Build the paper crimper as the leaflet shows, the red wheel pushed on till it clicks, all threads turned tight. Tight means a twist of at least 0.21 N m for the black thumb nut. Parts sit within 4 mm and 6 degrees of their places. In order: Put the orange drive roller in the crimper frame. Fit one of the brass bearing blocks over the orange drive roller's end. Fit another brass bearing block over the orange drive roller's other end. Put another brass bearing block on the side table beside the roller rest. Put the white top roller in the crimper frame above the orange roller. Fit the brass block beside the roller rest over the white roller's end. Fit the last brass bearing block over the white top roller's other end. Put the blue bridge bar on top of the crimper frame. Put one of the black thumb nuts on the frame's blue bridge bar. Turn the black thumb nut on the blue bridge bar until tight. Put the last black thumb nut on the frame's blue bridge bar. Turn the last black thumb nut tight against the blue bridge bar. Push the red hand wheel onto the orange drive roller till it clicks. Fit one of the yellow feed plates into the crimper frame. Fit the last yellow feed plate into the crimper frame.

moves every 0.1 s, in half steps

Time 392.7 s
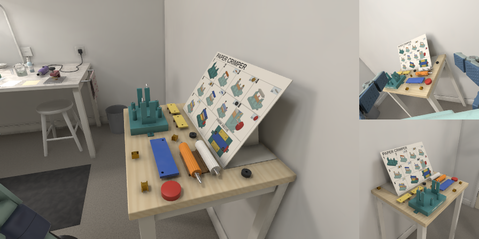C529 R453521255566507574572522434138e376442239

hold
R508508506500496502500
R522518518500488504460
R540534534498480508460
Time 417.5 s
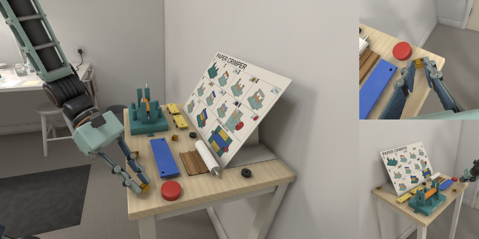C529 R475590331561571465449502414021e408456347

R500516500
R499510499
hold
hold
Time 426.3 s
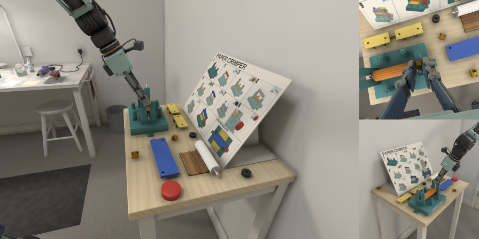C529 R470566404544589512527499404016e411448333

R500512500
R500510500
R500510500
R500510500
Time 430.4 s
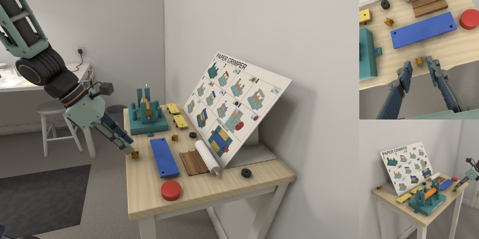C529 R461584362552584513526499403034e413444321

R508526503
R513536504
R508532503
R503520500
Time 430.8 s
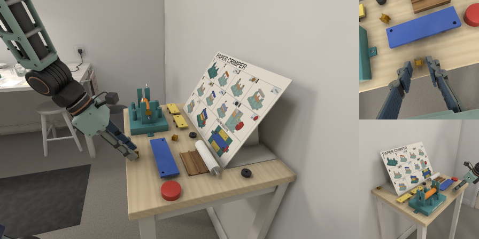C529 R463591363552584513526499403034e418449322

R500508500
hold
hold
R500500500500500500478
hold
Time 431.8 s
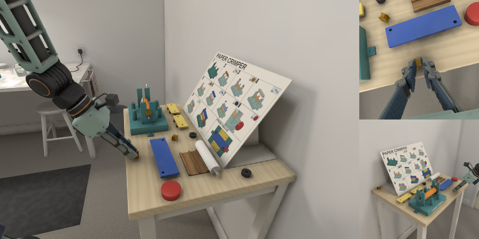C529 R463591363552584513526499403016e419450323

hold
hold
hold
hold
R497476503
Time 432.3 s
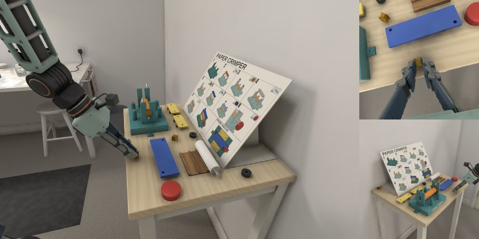C529 R463591363552584513526499403016e419450323

R494448511
R487426533
R483420557
R482420581
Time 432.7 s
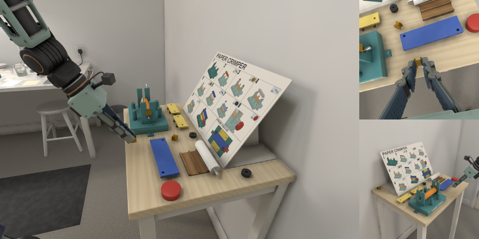C529 R461577370552584514526500403016e407440325

R484428596
R486440602e472492523
R491448606
R492456608
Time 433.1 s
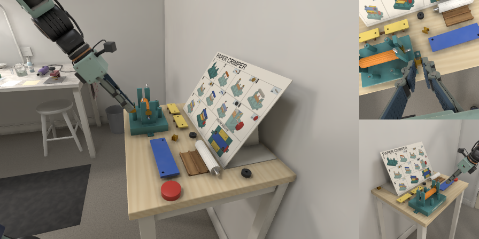C529 R458563392552584513525499403016e399437331

R492458613
R494464615501498499500
R498470613
R501478616
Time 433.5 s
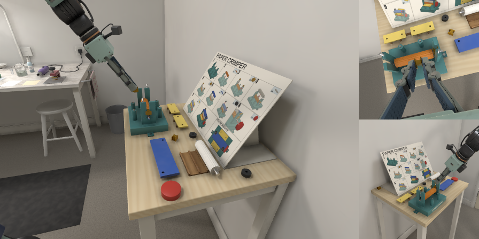C529 R456555417552584513526499403016e401444340

R503486613
R510502598
R516516575
R514526540
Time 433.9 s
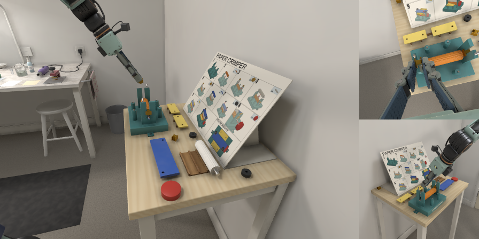C529 R458555438552584513526498403016e403457353

R509528511
R504518499
hold
hold
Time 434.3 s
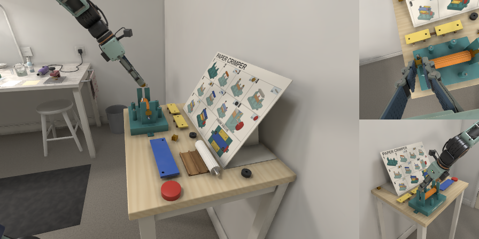C529 R459559440553584514527499404016e403460355

hold
hold
R500502500
R500504500
R500508500
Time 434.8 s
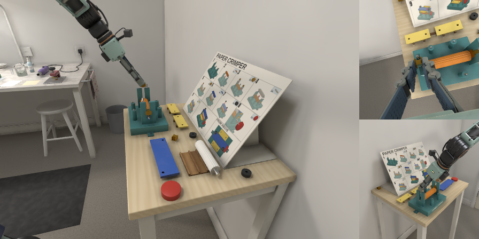C529 R459560440553584514526499404016e403460355

R500510500
R500512500
R500512500
R500510500
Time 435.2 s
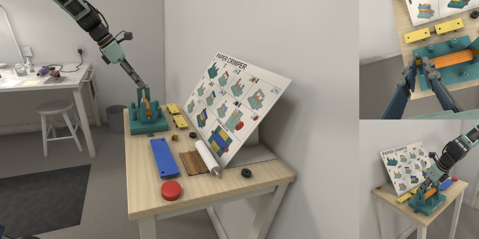C529 R459562440553584514526499404016e404461355

R500512500
R500510500
R500512500
R500512500
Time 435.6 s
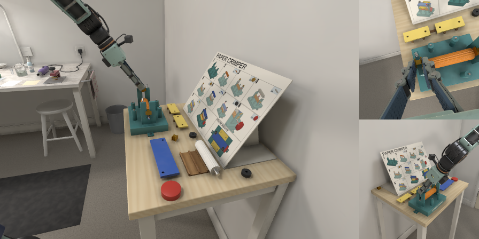C529 R459565440553584514526499404016e404462356

R500510500
R500510500
R500510500
R501510499
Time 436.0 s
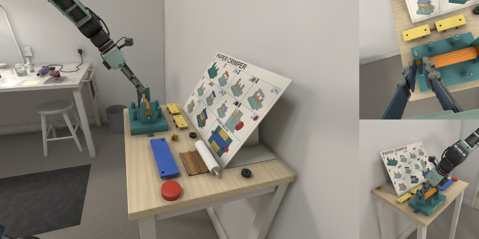C529 R459567440553584514526499404016e404463357

R501512499
R500512500
R500512500
R500510500
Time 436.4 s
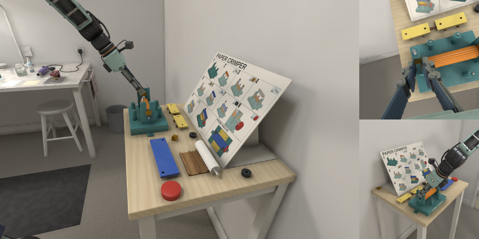C529 R459570440553584514526499404016e404465358

R500510500
R500512500
R500512500
R500510500
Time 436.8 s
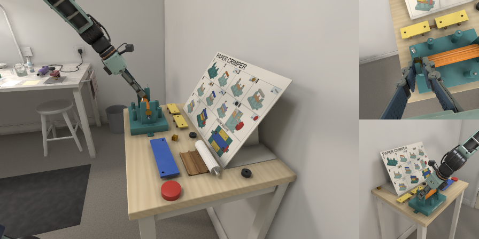C529 R459572440553584514526499404016e404466358

R500510500
R500510500
R500506500
hold
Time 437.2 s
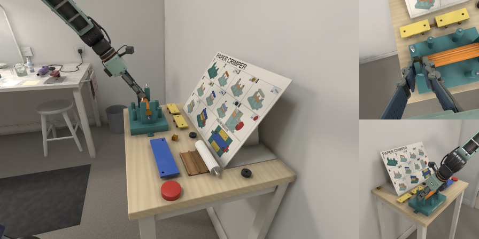C529 R459574440553584514526499404016e404467359

hold
R500500500500500500510
R500500500500500500509
hold
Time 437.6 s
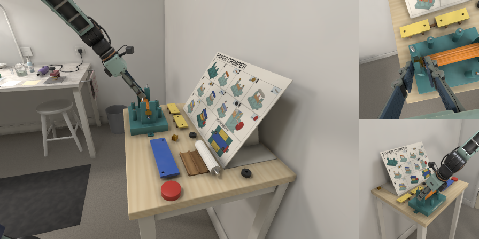C529 R459574440553584514526500404026e404467359

hold
R500494500
R500470500
R500442500e504474479
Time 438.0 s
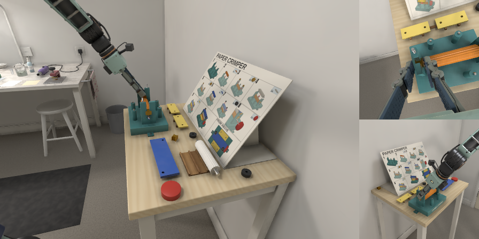C529 R459569440553584514527499404025e404465358

R500412500
R501402499
R500408500
R500432500
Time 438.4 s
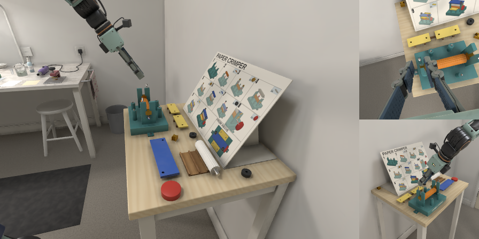C529 R459550440553584514527500404025e403457352

R501468501
hold
R500502500
R500500500
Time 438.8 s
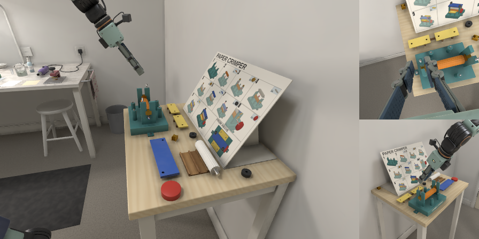C529 R459547440553584514527499404025e403455351

B501501500
B505504500
B512509500
B521515499
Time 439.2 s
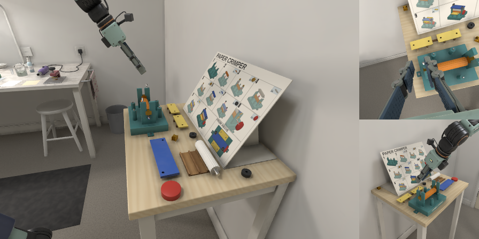C529 R462547443553584514527500404025e404455354

B528521499
B535527499
B539530499
B543533499
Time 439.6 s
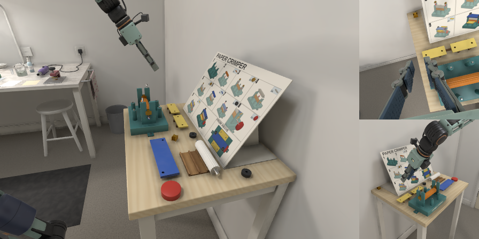C529 R475547459553584514526499403025e416455368

B544534499
B545534499
B543533499
B541531499
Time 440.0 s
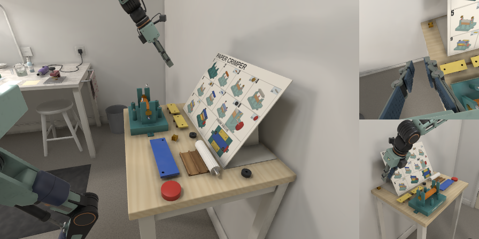C529 R490547478553584514526499403025e431455387

B536528499
B531524500
B523518500
B516512500
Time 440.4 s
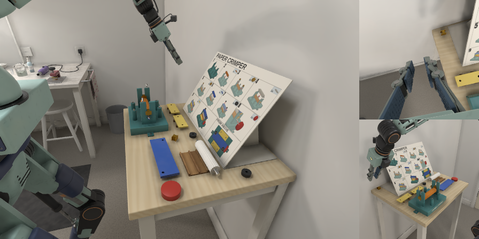C529 R500548490553584513526499403025e442455401

B508506500
hold
hold
hold
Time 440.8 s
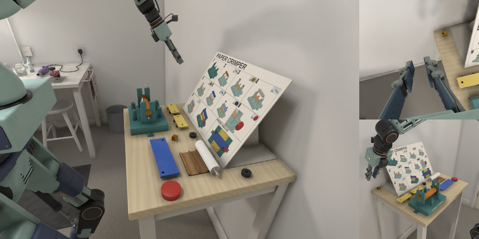C529 R500547491553584514526499403025e443455403

hold
hold
E490502
E465506
E435511
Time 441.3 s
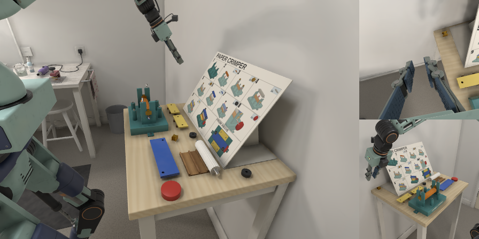C529 R500547491553584514526499403025e443455403

E411514
E407514
E425511
hold
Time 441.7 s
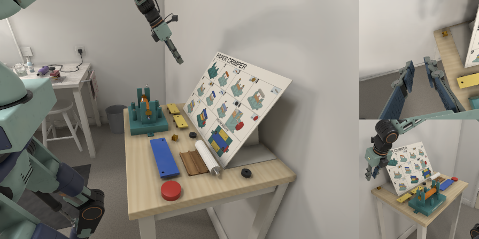C529 R500547491553584514526499403025e443455403

hold
hold
hold
hold
hold
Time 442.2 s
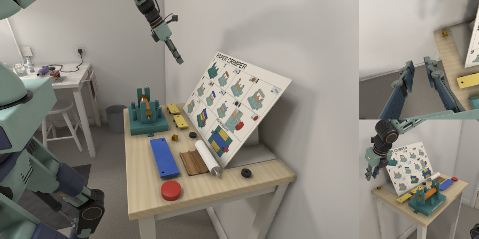C529 R500547491553584514526499403025e443455403

hold
R519512493500510494500
R540526485500520485509
R559544476499524481500
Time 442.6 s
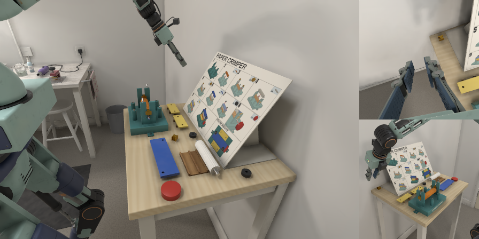C529 R506551489559580508516498401030e443458406

R575558466500526479500
R580568461502526480500
R574572461502522480500
R568576460501516482500
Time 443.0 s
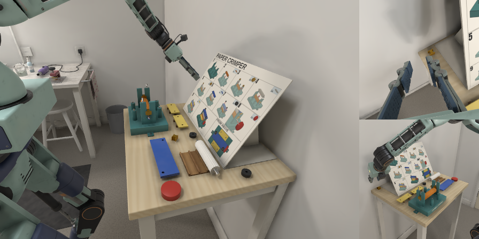C529 R523566481571570496498497400034e444470413

R562580460502514486500
R551574463503510490500
R538562470502506492500
R526546476500504494500
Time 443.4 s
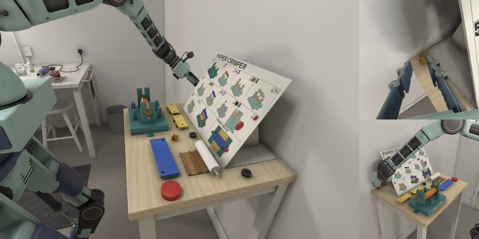C529 R533582473575565492490499400034e447482417

R515532484
R507516492
hold
hold
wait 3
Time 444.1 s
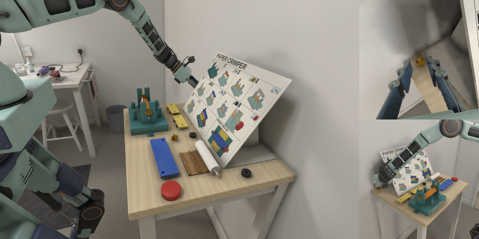C529 R535585471576565492490499401034e448485417

R498500501500502500500
hold
hold
hold
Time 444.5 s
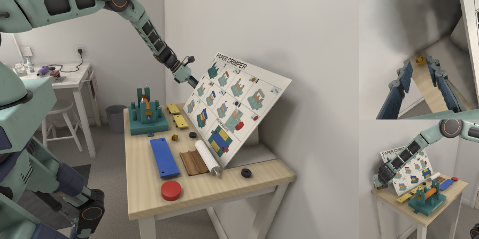C529 R535584472576565491489499401034e448486417

R513512498
R524524497
R529530494
R528528496
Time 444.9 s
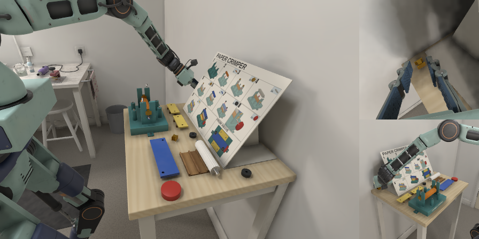C529 R539589471576565491489499401034e450491417

R519522499
R513516500
R506506500
hold
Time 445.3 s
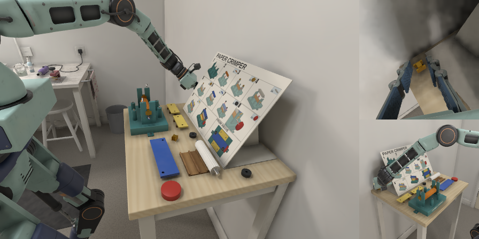C529 R542592471576565491489499401034e451495417

hold
R500498500500502500483
hold
hold
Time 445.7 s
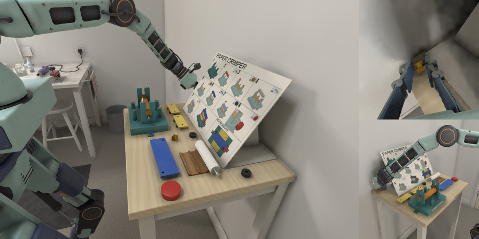C529 R542592471576565490488499401026e451496417

hold
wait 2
R500502500500500500495
hold
hold
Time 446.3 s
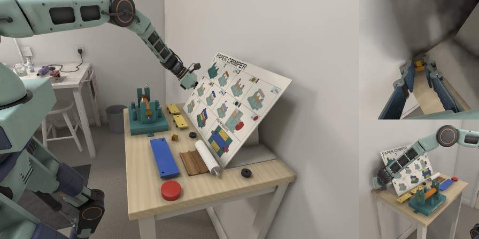C529 R542592471576564490488499401021e451496417

hold
hold
R483484501
R465466504e489450495
R454450507e485440494
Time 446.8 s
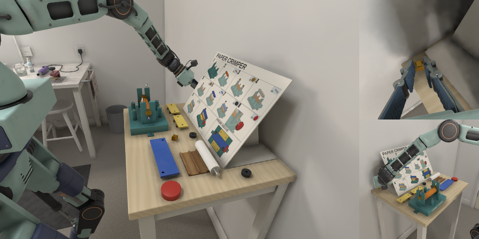C529 R537587471576564491489499401021e450490417

R448448506
R436446512500502500500
R423446513500506500500
R415442490499512502500
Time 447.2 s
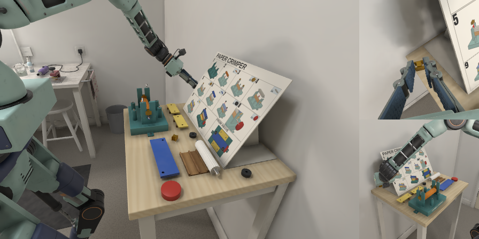C529 R522575473576565489486500401021e444477417

R415442456499516502500
R429448423499518504500
R448460399499520504500
R467472384499520502500
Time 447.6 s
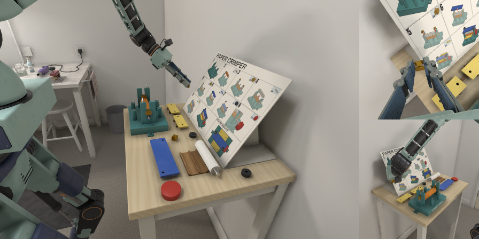C529 R508565455573566481474500403021e437459412

R478480377499518502500
R487486375499518502500
R493492375498518501500e503458453
R497498374498516501500
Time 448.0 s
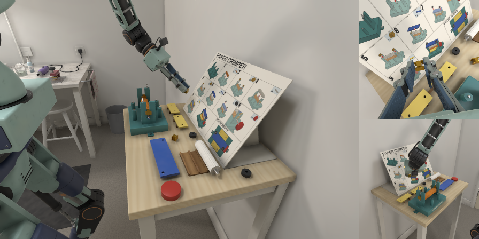C529 R505562428570566472463500407021e435447401

R499500375499516502500
R502502373499516502500
R505504378498516501500
R506508379498516499500
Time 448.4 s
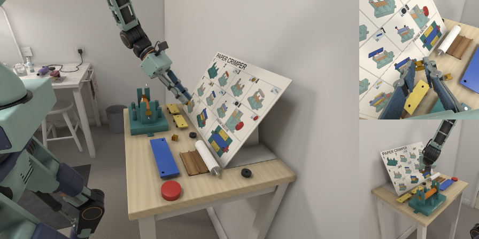C529 R505563401565567464453499412021e436440392

R507512377498514499500
R509516378498514499500
R510520380500514500500
R512524381500514500500
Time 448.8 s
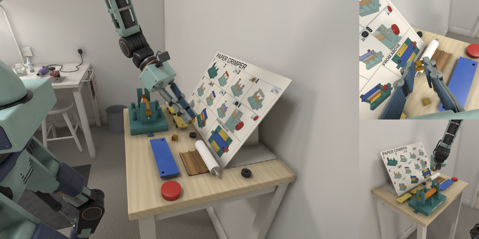C529 R508567374562566458444499417021e439438386

R513528379498514499500
R514536383498514499500
R513544391499514498500
R513556400499516498500
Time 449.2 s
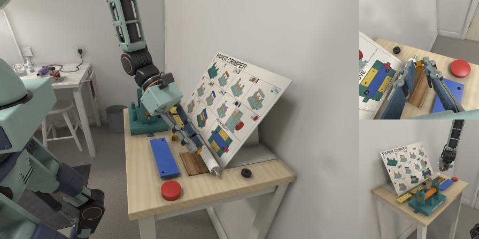C529 R510576349557565450435499424021e449443381

R511564414498514499500
R507568442498510499500
R504562472501506498500
R501546490
